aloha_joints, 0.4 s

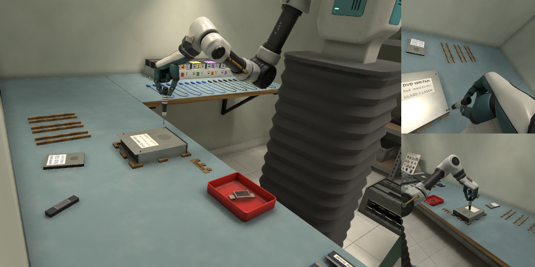R joints 4 14 112 -17 -94 56, 413 -374 970, 3 1 -100, 53 -85 1, 5, tips 15 32 124, 16 60 125, 6 44 66, -10 40 59, -20 38 54. Torso joints 456. Base. Camera 968 363 1226, -65 -65 -40, -73 67 9
[0.066, 0.249, 1.962, -0.288, -1.647, 0.972, 0.05, 0.015, 0.032, 0.124, 0.016, 0.060, 0.125, 0.006, 0.044, 0.066, -0.010, 0.040, 0.059, -0.020, 0.038, 0.054, 0.456, 0.000, 0.000, 0.000]

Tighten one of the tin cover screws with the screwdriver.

[-0.157, 0.733, 2.093, 0.451, -1.217, 0.550, 0.00, 0.017, 0.043, 0.121, 0.017, 0.050, 0.122, 0.006, 0.044, 0.066, -0.010, 0.040, 0.059, -0.019, 0.039, 0.054, 0.456, 0.000, 0.000, 0.000]
